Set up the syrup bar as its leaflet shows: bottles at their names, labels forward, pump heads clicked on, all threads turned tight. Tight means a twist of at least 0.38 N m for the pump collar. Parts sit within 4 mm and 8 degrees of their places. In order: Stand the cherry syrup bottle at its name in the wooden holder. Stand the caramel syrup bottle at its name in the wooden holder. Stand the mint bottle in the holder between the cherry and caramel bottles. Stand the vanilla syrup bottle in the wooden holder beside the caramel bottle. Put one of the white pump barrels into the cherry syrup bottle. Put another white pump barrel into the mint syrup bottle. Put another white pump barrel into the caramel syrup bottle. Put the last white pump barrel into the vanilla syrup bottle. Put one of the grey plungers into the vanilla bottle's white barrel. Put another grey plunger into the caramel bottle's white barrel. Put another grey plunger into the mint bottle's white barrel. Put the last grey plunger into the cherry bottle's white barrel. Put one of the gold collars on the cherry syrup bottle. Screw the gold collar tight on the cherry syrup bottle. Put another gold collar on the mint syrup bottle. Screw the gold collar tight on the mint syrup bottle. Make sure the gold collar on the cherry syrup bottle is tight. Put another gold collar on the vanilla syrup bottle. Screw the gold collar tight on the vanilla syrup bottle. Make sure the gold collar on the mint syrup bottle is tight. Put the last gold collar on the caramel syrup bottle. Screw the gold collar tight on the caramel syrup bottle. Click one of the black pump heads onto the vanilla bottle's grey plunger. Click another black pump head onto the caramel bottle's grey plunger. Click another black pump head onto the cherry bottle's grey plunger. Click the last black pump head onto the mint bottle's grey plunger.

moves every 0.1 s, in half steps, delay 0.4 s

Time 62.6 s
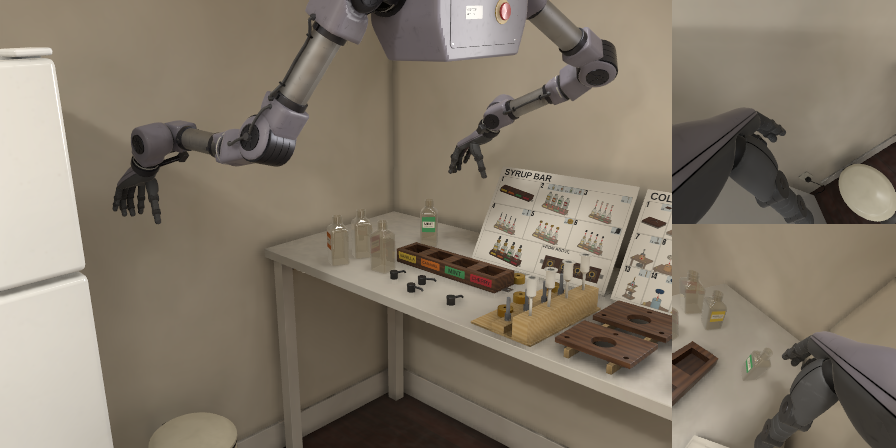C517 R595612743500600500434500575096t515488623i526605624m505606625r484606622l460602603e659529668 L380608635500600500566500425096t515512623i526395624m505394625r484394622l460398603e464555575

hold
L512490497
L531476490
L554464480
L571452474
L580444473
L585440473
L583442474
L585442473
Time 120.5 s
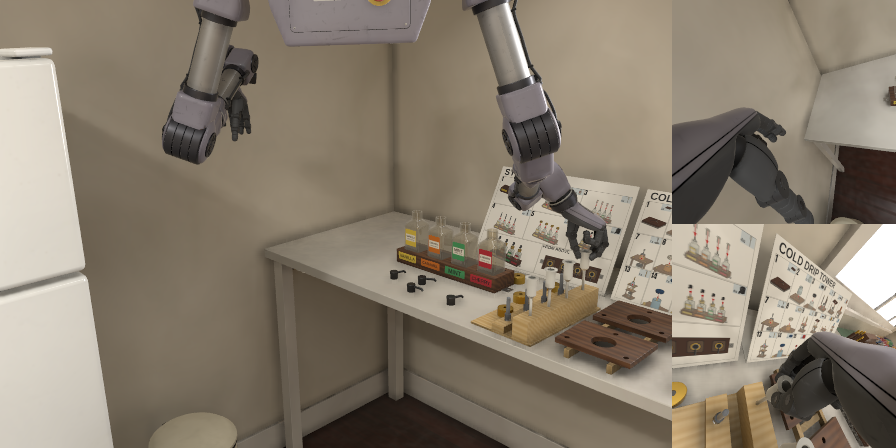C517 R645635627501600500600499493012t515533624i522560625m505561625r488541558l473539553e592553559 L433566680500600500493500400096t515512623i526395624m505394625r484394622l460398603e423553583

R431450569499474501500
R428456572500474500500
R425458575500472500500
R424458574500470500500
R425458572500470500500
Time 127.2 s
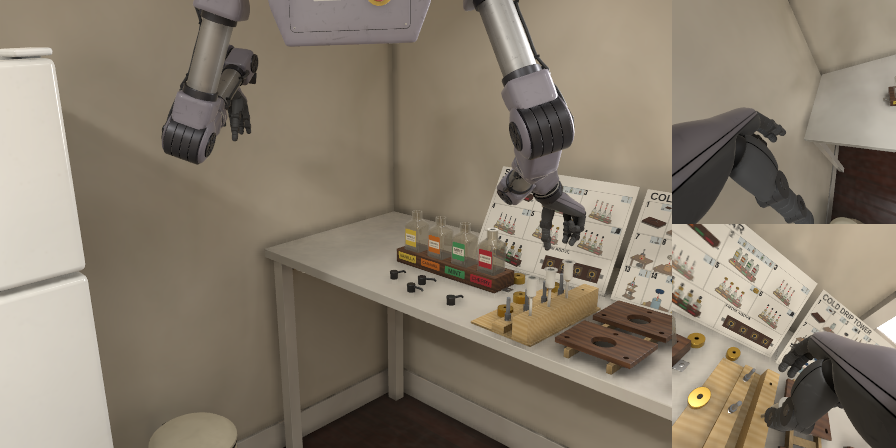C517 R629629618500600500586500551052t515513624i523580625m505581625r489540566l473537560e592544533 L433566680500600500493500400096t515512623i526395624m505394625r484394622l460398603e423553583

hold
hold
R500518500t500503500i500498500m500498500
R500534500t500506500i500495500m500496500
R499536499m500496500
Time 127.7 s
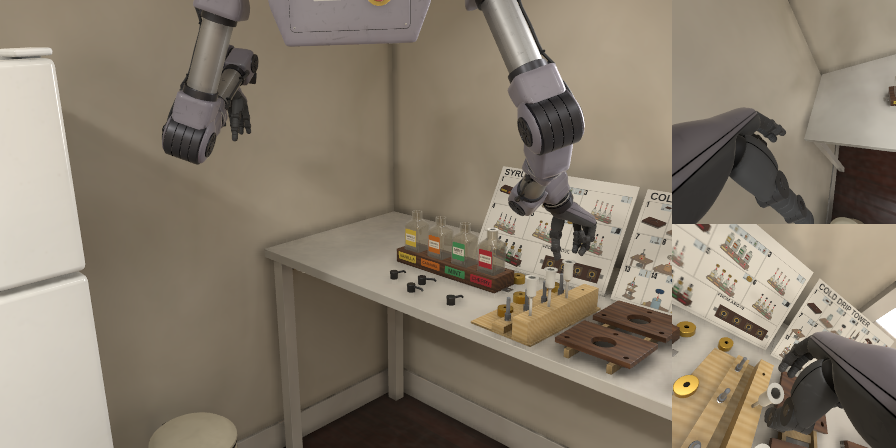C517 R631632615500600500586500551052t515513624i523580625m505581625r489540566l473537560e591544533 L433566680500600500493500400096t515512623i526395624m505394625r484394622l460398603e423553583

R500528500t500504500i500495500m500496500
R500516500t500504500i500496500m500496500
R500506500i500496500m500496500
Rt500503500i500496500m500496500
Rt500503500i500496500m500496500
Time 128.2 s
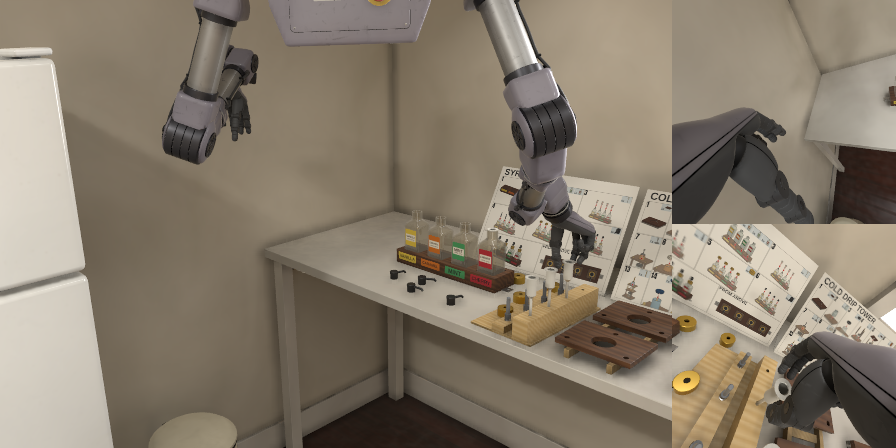C517 R631639615500600500586500551042t515519624i523575625m505576625r489540566l473537560e589546537 L433566680500600500493500400096t515512623i526395624m505394625r484394622l460398603e423553583

Rt500503500i500496500m500496500
Rt500504500i500496500m500496500
Rt500504500i500496500m500496500
Rt500504500i500496500m500496500
Rt500504500i500496500m500496500
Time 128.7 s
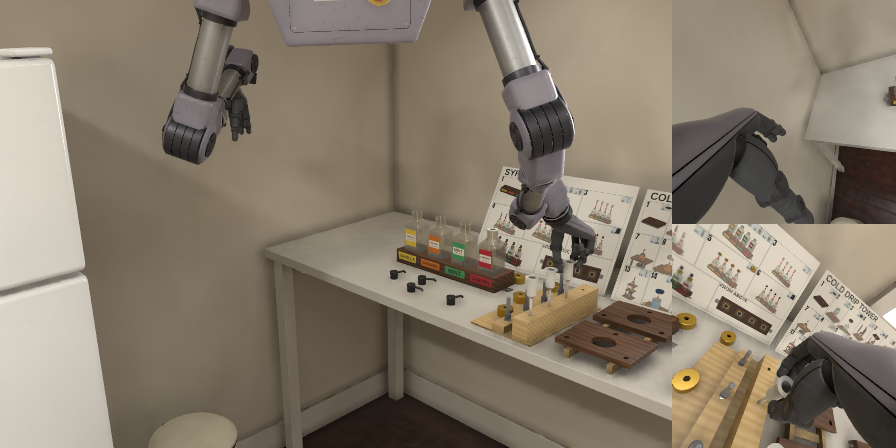C517 R631640615500600500586500551032t515523624i522569625m505571625r489540566l473537560e589547537 L433566680500600500493500400096t515512623i526395624m505394625r484394622l460398603e423553583

Rt500504500i500496500m500496500
Rt500504500i500496500m500496500
Rt500504500i500496500m500496500
Rt500499500i500498500m500498500
Rt500507498i500497499m500498499l500500499
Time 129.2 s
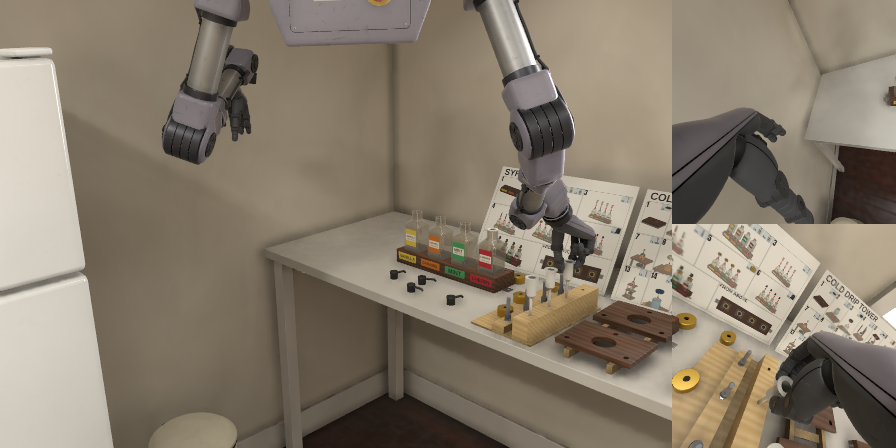C517 R631640615500600500586500551019t515529624i522562625m505564625r489540566l473537560e589547537 L433566680500600500493500400096t515512623i526395624m505394625r484394622l460398603e423553583

Rt501516495i500494498m500494497r500500497l500500498
Rt502522492i499491496m500492496l500500497
Rt502520493m500491496r500500497
Ri499490496m500490496r500500497l500500498
R500496500l500500498
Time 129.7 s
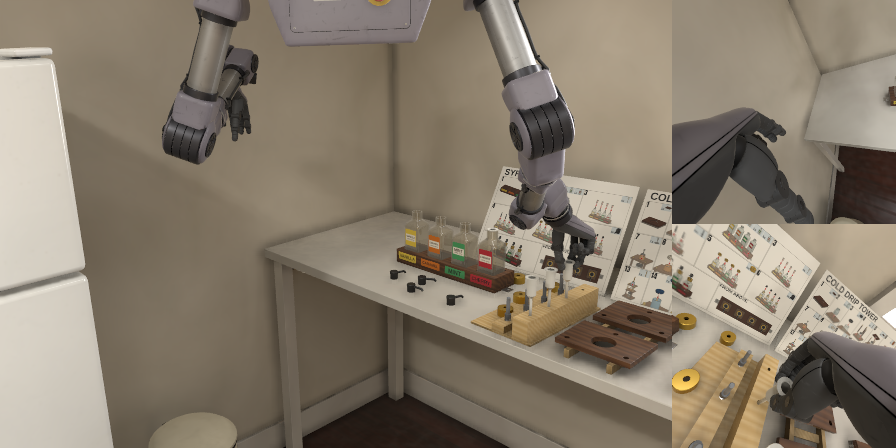C517 R631640615500600500586500551015t515531624i522560625m505562625r489540566l473537559e589547537 L433566680500600500493500400096t515512623i526395624m505394625r484394622l460398603e423553583

R500478500i499490497r500500497l500500498
R500456500
R500432500r500501497l500501498
R496420504499496501500
R480424531499490501500
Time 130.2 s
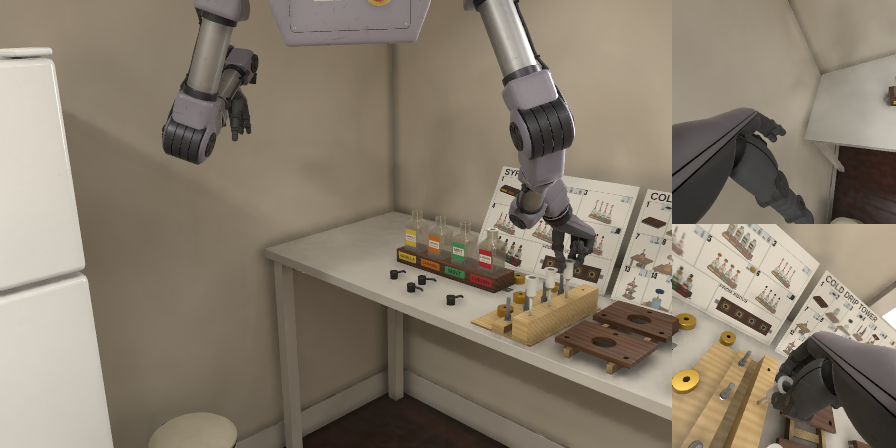C517 R631639615500600500586500551013t515533624i522560625m505561625r489540561l473537555e589547537 L433566680500600500493500400096t515512623i526395624m505394625r484394622l460398603e423553583

R461436560499482501500r500501498l500501498
R448448580500478500500
R444452587500474500500
R441456590500472500500
R444458590500472500500r500501500l500501499
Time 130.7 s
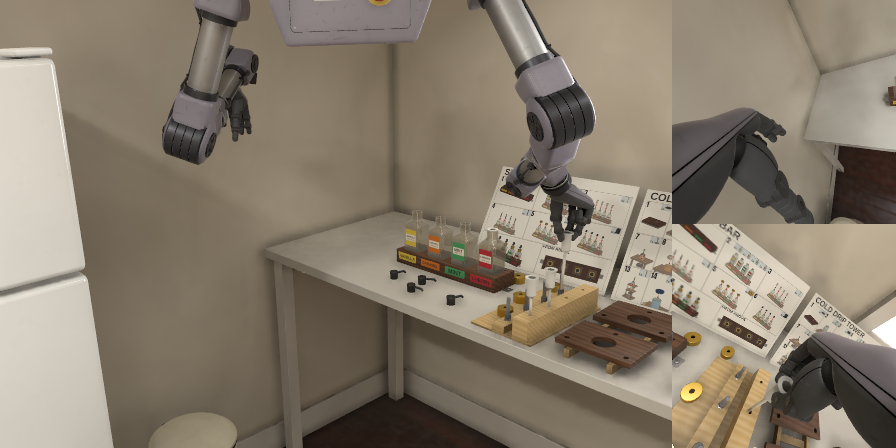C517 R628621619500600500583500555012t515533624i522560625m505561625r488541557l473538553e594541530 L434566680500600500493500400096t515512623i526395624m505394625r484394622l460398603e423553583

R445458588500472500500
R444458587500470500500
R443458589501470501500
R443460589500470503500
R444466587499470501500
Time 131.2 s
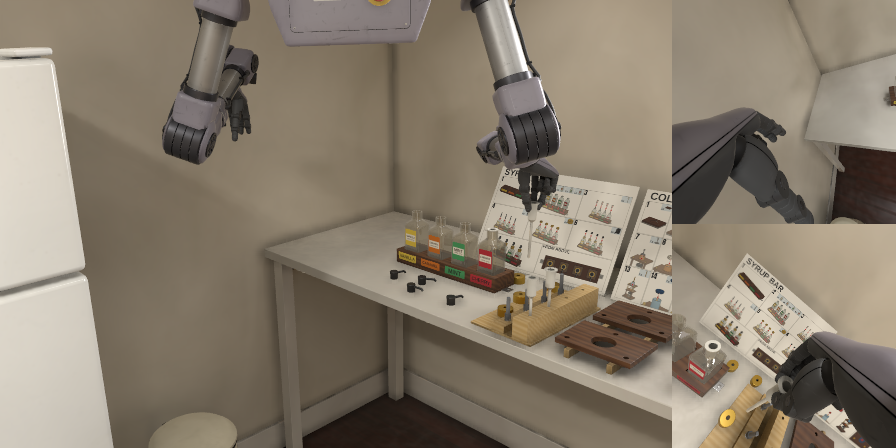C517 R612608644500600500566500575012t515533624i522560625m505561625r488543556l472540551e582552545 L433566680500600500493500400096t515512623i526395624m505394625r484394622l460398603e423553583

R443472591500470500500
R441478593500472500500
R441484590500476500500
R444490587501478501500
R452498573501482501500
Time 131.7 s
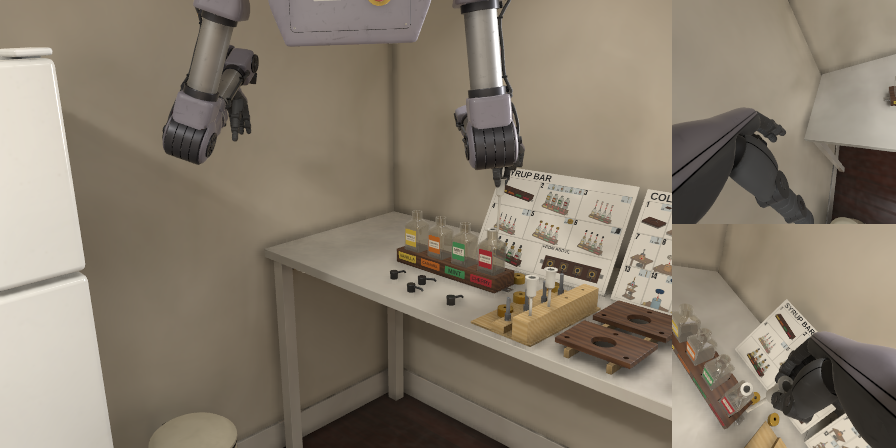C517 R599599665500600500545500589012t515533624i522560625m505561625r488543556l472540550e572557562 L433566680500600500493500400096t515512623i526395624m505394625r484394622l460398603e423553583

R468510549500488500500
R483522525500492500500
R496518507
hold
hold
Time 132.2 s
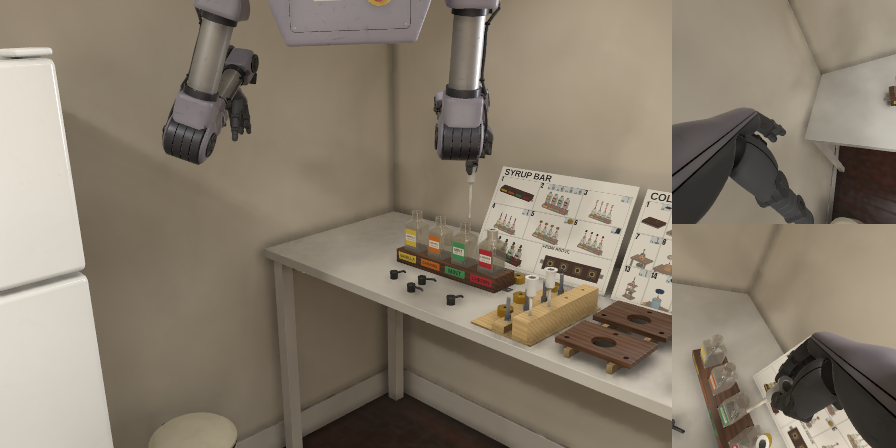C517 R584597688500600499526501597012t515533624i522560625m505561625r488543556l472540550e560557586 L433566680500600500493500400096t515512623i526395624m505394625r484394622l460398603e423553583

hold
R497520497506500497500
R496544499510500495500
R496570496
R500586500
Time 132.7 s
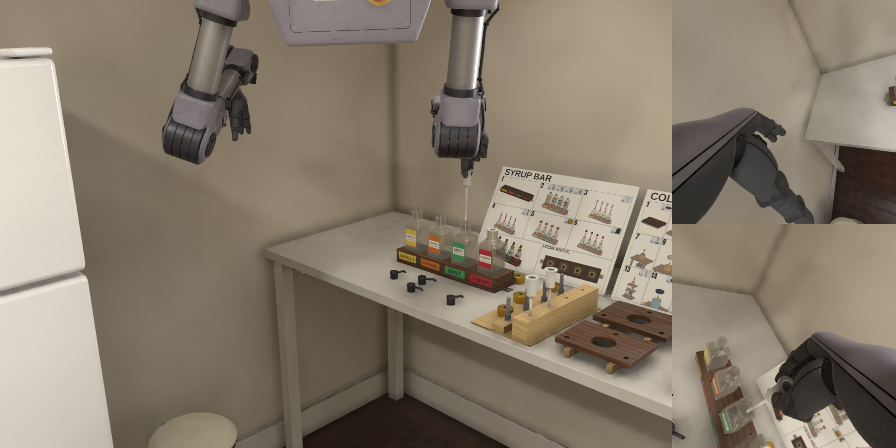C517 R584599689500600500524501597012t515533624i522560625m505561625r488543556l472540550e560557587 L433566680500600500493500400096t515512623i526395624m505394625r484394622l460398603e423553583

R501588501
R500584500
R499562499
R499540499
R500528500501500499500
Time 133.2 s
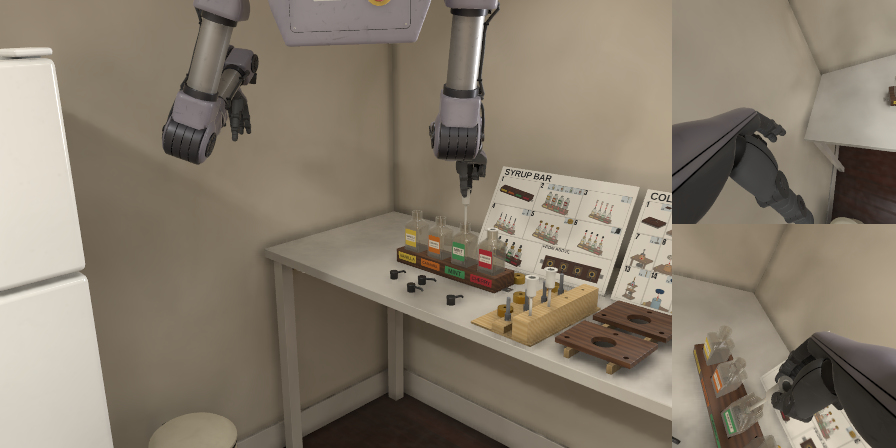C517 R583615689502600503524496597012t515533624i522560625m505561625r488543556l472540550e559557585 L433566680500600500493500400096t515512623i526395624m505394625r484394622l460398603e423553583

R501526501
R500528500
R500526500
hold
R500504500t503518494i499489496m500489495
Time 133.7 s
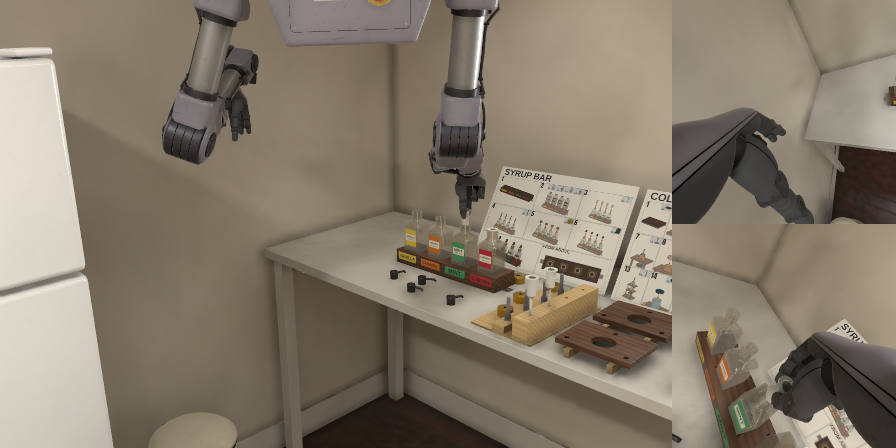C517 R583629689502600504524496597012t515533624i522560625m505561625r488543556l472540550e561557588 L433566680500600500493500400096t515512623i526395624m505394625r484394622l460398603e423553583

hold
hold
hold
R500504500t501511497i500494498m500494498
Rt500502500i500499500m500499500
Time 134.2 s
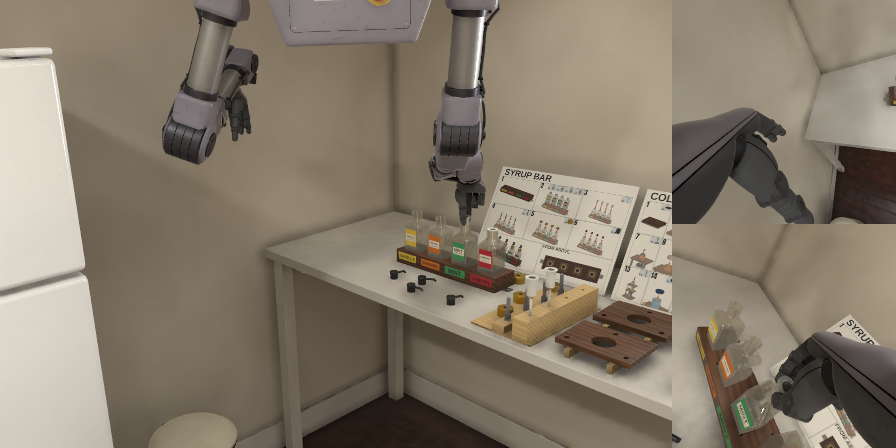C517 R583632689502600504524495597012t516533624i522560625m505561625r488543556l472540550e561557589 L433566680500600500493500400096t515512623i526395624m505394625r484394622l460398603e423553583

R501504499t500499500i500501500m500501500
hold
Ri500501500m500501500
Rt500499500i500501500m500502500
Rt500496500i500504500m500505500
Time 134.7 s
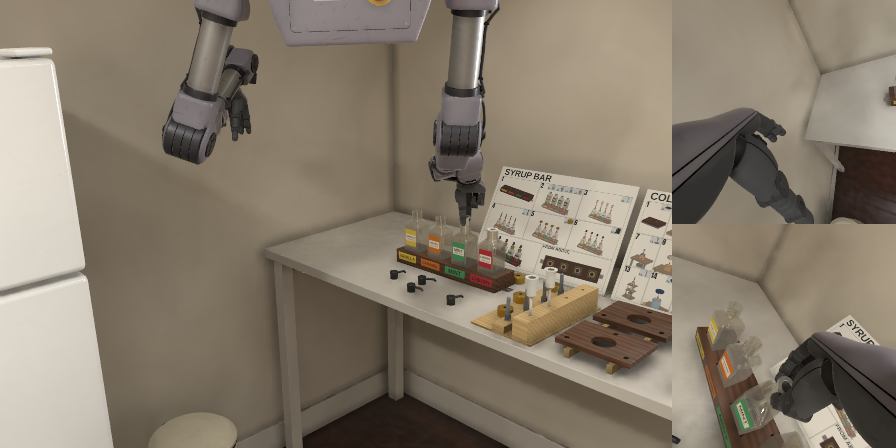C517 R583633689502600504524495597015t516531624i522561625m505561625r488543556l472540550e561556590 L433566680500600500493500400096t515512623i526395624m505394625r484394622l460398603e423553583

Rt499491500i501510500m500510501r500498504l500499504
Rt499486500i501512500m500515501r500499505l501498505
Rt499487500i501511500m500518501r500499505l501498506
Rt500493500m500507500r500499505l500499505
Rt500498500i500503500m500501500r500499505
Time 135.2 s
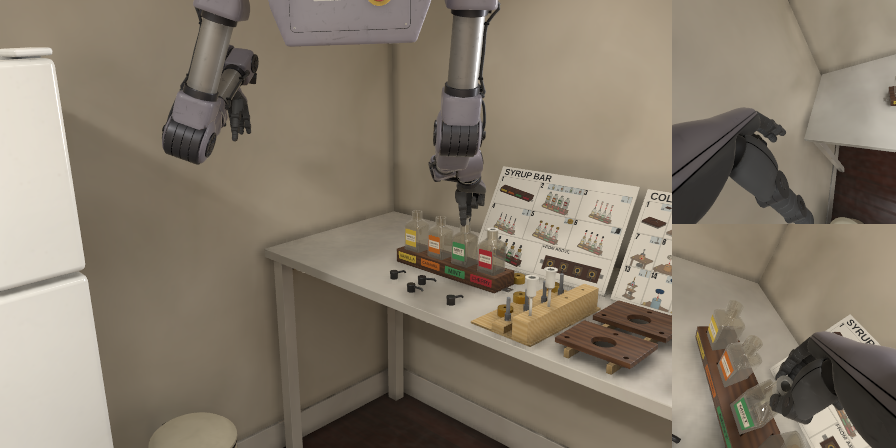C517 R583633689502600504524495597023t516527624i522566625m505565624r488543557l472540551e561556590 L433566680500600500493500400096t515512623i526395624m505394625r484394622l460398603e423553583

R500500500m500497500r500499504l500500502
hold
hold
R502478491500502500500t500498500i500503500m500502500
R509460476500506500500t500497500i500504500
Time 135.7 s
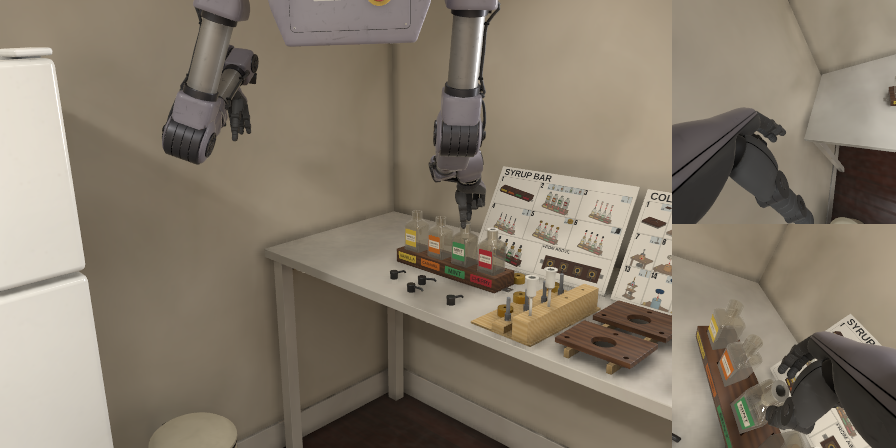C517 R583633689502600504524496597047t515516624i523577625m505579625r489541564l473538558e561556590 L433566680500600500493500400096t515512623i526395624m505394625r484394622l460398603e423553583

R522470444499510501500
R534492417499512501500i500501500m500501500
R540502401499514501500
R539502399499516501500
R541502399497518500500
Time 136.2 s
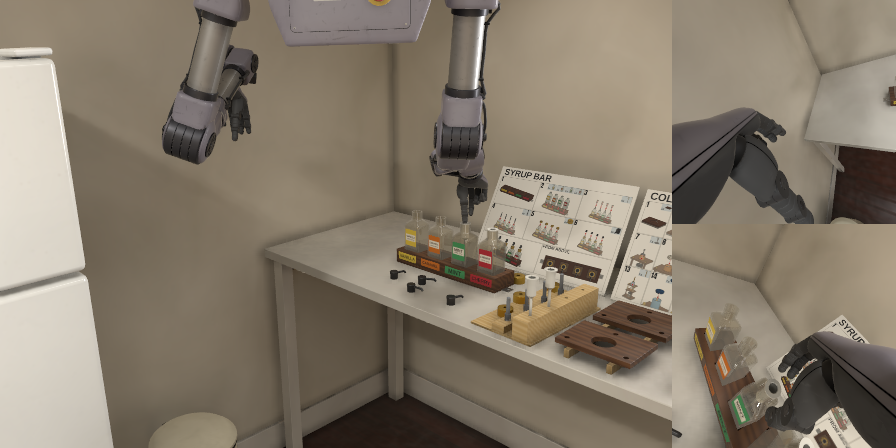C517 R584628685502600504527495596051t515514624i523580625m505580625r489540566l473538559e561557586 L433566680500600500493500400096t515512623i526395624m505394625r484394622l460398603e423553583

R541502399497520500500
R541502399497520500500
R540502398499520501500
R541502399499520501500
R541502399499520501500
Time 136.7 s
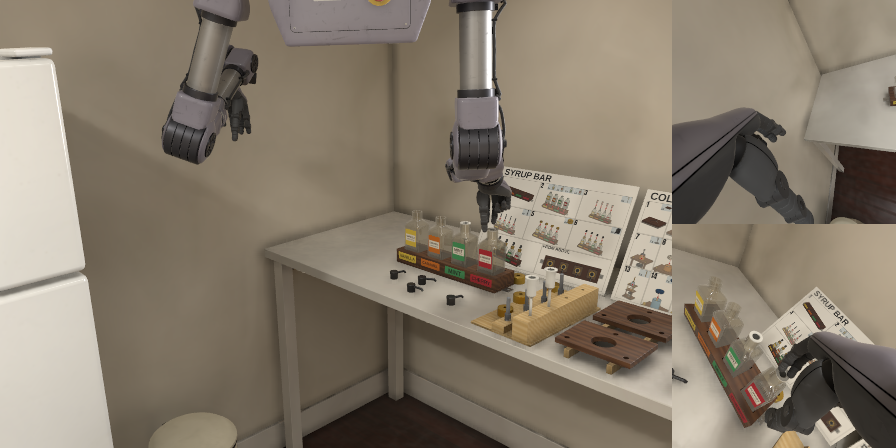C517 R596628657502600502542497591052t515513624i524580625m505580625r489540566l473538559e567557558 L433566680500600500493500400096t515512623i526395624m505394625r484394622l460398603e423553583

R540502401500518500500
R539504399499518501500
R539504402499516501500
R541502402499516501500
R536502411499514499500
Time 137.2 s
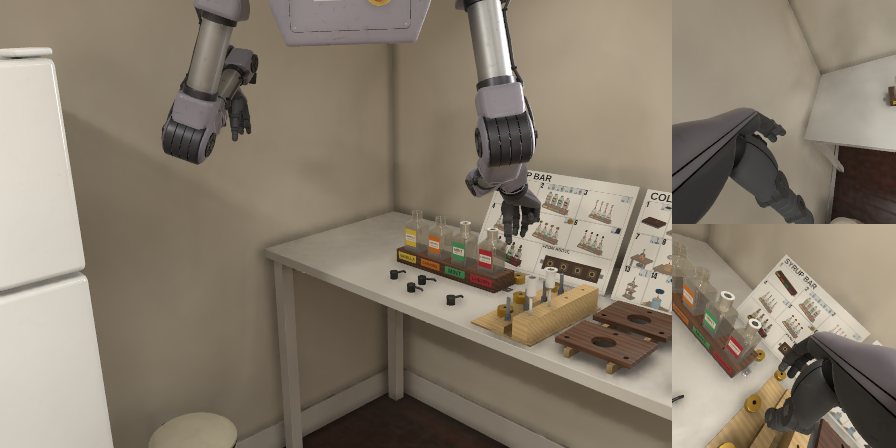C517 R606628630501600501558498581052t515513624i524580625m505580625r489540566l473538559e576549536 L433566680500600500493500400096t515512623i526395624m505394625r484394622l460398603e423553583

R530506424499512499500
R518518451499508501500
R509526478
R503520497500502500500
hold
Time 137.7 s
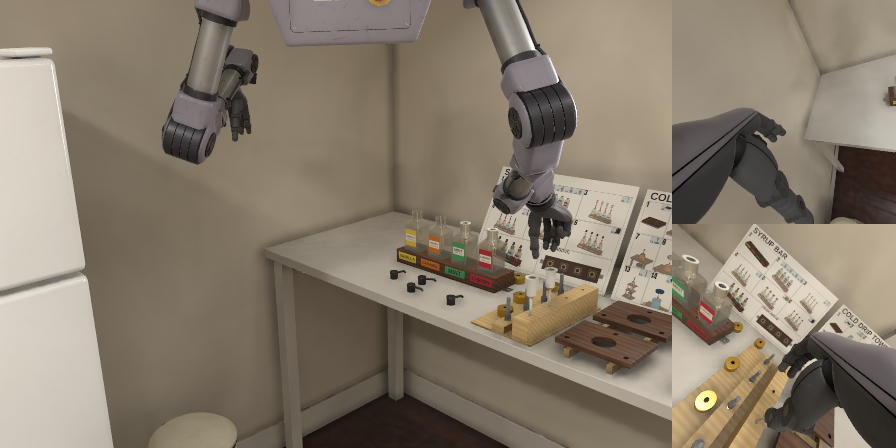C517 R616629606500600500569500573052t515513624i524580625m505580625r489540566l473538559e586537520 L433566680500600500493500400096t515512623i526395624m505394625r484394622l460398603e423553583

hold
hold
R499516499t500504500i500497500m500497500
R499532499t500505500i500495500m500495500
R500536500t500505500
R500530500t500504500i500495500m500495500
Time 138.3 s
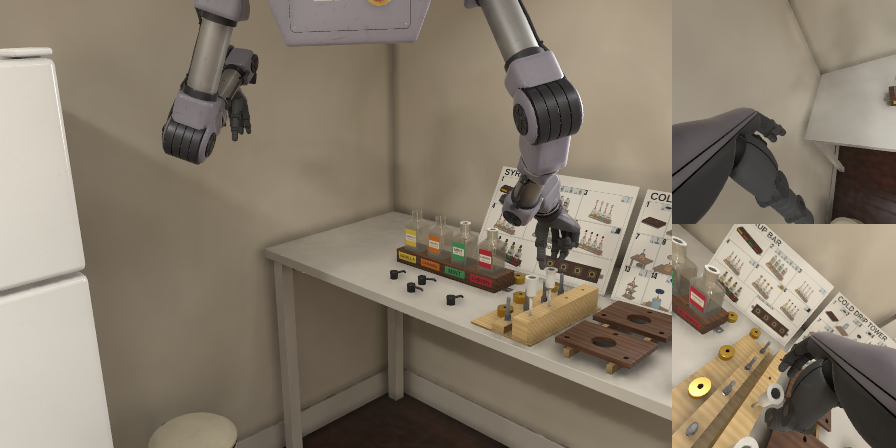C517 R617632603500600500570500571052t515513624i524580625m505580625r489540566l473538559e586537521 L433566680500600500493500400096t515512623i526395624m505394625r484394622l460398603e423553583

R500518500t500503500i500495500m500496500
Rt500503500m500496500
Rt500503500i500496500m500496500
Rt500503500i500496500m500496500
Rt500503500i500496500m500496500
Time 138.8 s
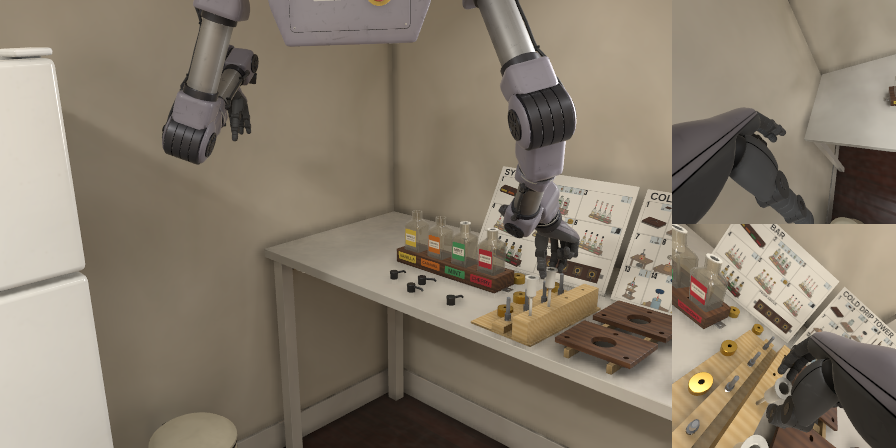C517 R617640603500600500570500571040t515519624i523574625m505574625r489540566l473538559e584541525 L433566680500600500493500400096t515512623i526395624m505394625r484394622l460398603e423553583

Rt500503500i500496500m500496500
Rt500504500i500496500m500496500
Ri500496500m500496500
Rt500504500i500495500m500496500
Rt500504500i500495500m500496500
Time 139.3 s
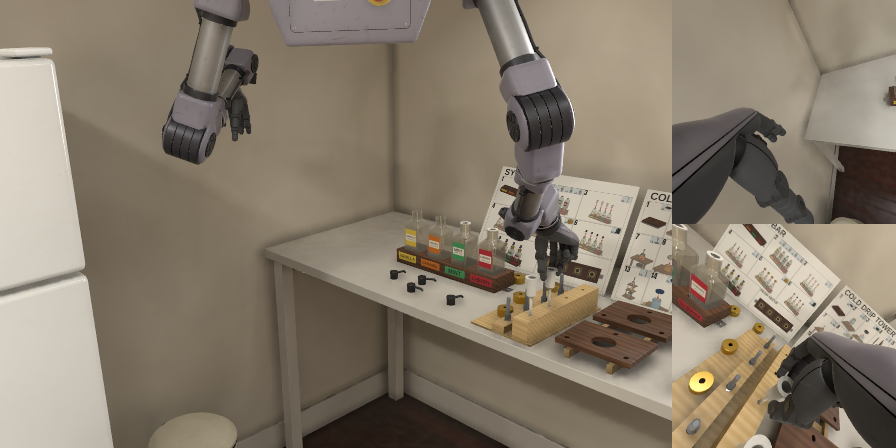C517 R617640603500600500570500571031t515523624i522568625m505568625r489540566l473538559e584541525 L433566680500600500493500400096t515512623i526395624m505394625r484394622l460398603e423553583

Rt500504500i500495500m500495500
Rt500504500i500495500m500495500
Rt500499500i500495500m500501500
Rt500507498i500497499m500497498
Rt501516495i500494497m500493496r500500497l500500498
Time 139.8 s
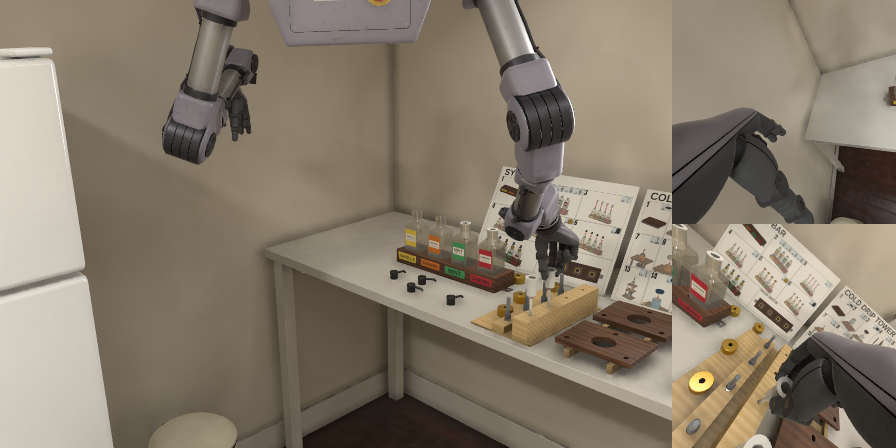C517 R617640603500600500570500572019t515528624i522561625m505562625r489540566l473538559e584541525 L433566680500600500493500400096t515512623i526395624m505394625r484394622l460398603e423553583

Rm500493497
Rm500493497r500500497l500500497
Rm500492497r500500497
R499496499t501513497i500494498l500500498
R500478500r500500497l500500498
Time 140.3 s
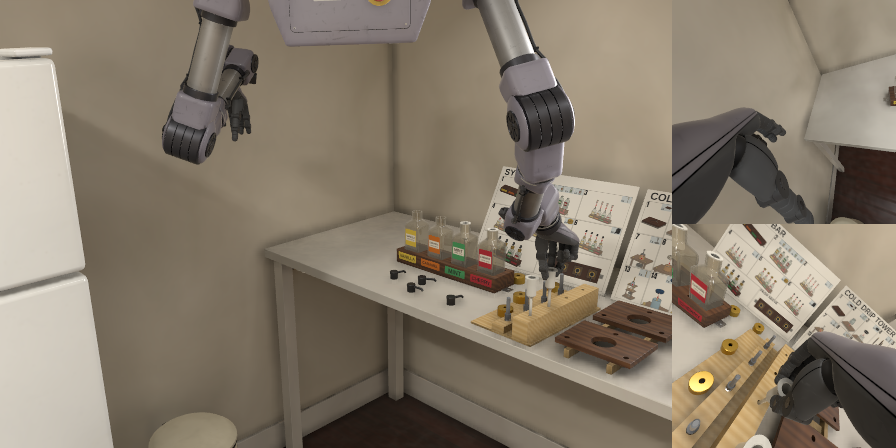C517 R617640603500600500570500572013t515531624i521557625m505560625r489540564l473538558e584541525 L433566680500600500493500400096t515512623i526395624m505394625r484394622l460398603e423553583

R501456499
R500432500500498500500r500501497l500501498
R496418504500496500500
R483424533500490500500t501514496m500491497r500501498l500501498
R469438566500482500500t501516495i499493498m500490496r500501498l500501498
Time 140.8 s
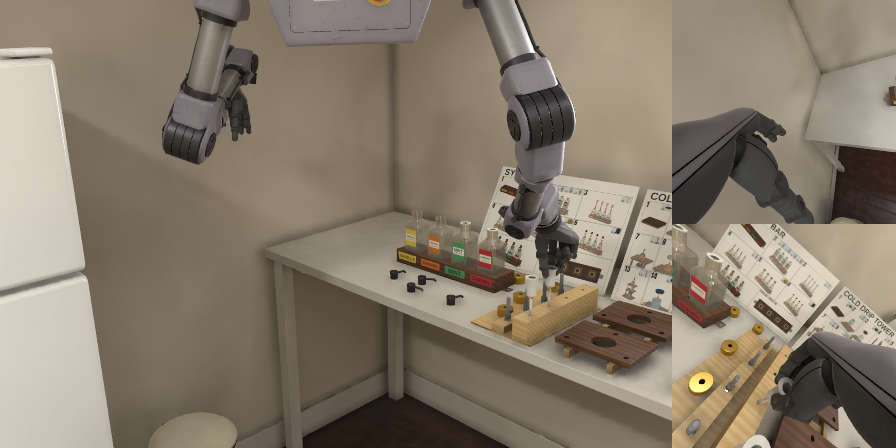C517 R617637603500600500570500571013t515531624i521558625m505560625r489540560l473538555e586539522 L433566680500600500493500400096t515512623i526395624m505394625r484394622l460398603e423553583

R458452589500476500500t501517494i499492497m500489495
R454462594500474500500t501512496i500494498m500491496r500501499l500501499
R454468597500474500500
R454470599500472500500
R454470599500470500500
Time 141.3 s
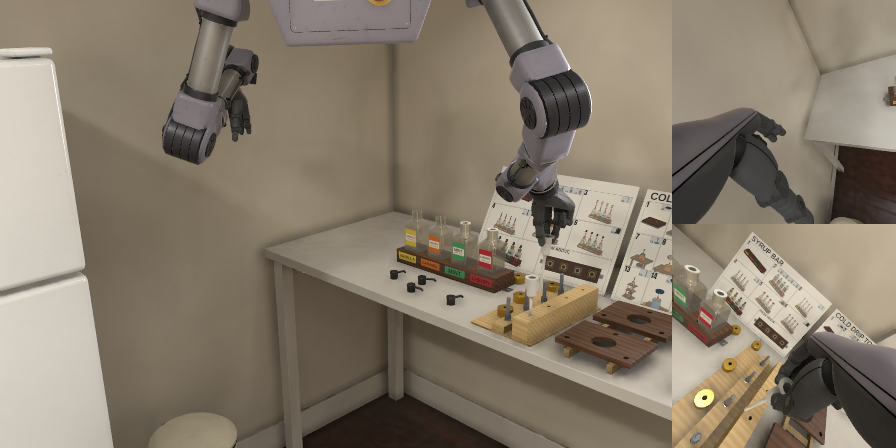C517 R614620610500600500564500577012t515532624i521557625m505560625r488542557l473539552e588535519 L433566680500600500493500400096t515512623i526395624m505394625r484394622l460398603e423553583

R452470600500468500500t501514496
R452470600500466500500t501512496i500495498
R454472597499468501500t501514496i500494498m500491496
R456472595499468501500t501517494i499493497m500490495
R454470599500468500500t501519494i499492497m500489495
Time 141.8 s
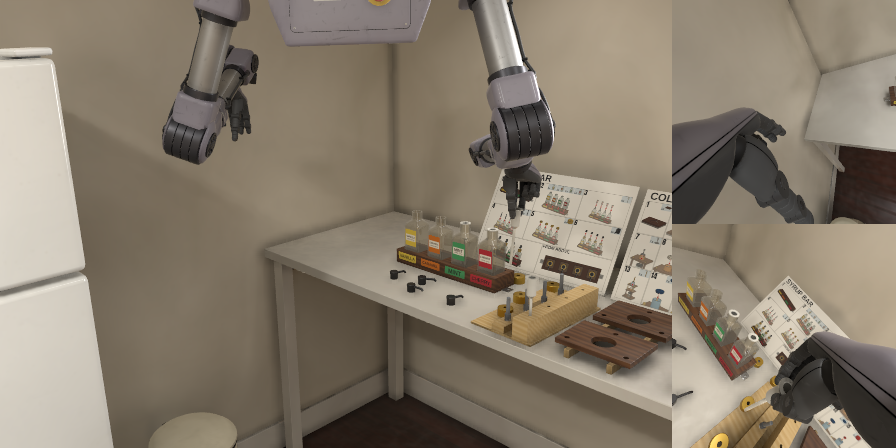C517 R602611635500600500544500590012t515531624i521557625m505560625r488543556l472540551e578548534 L433566680500600500493500400096t515512623i526395624m505394625r484394622l460398603e423553583

R453470598500468500500
R453472598500468500500
R453474601500470500500t501516495i500493498
R453476601500470500500t501518494m500488495
R453482598501472501500i499492497
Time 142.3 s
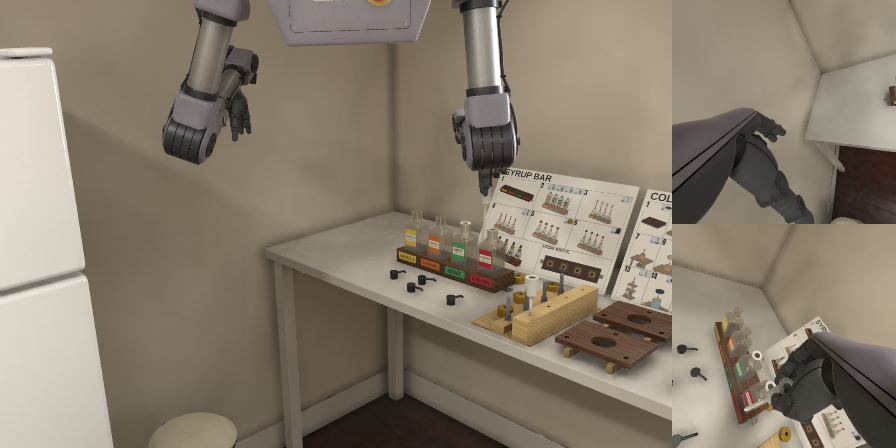C517 R589603661500600500515500599012t515532624i521557624m505560625r488543556l472540551e569557558 L433566680500600500493500400096t515512623i526395624m505394625r484394622l460398603e423553583

R453488598501474501500
R457492591500478500500m500488494
R463496578500482500500
R475510553501488501500
R487522526503494500500
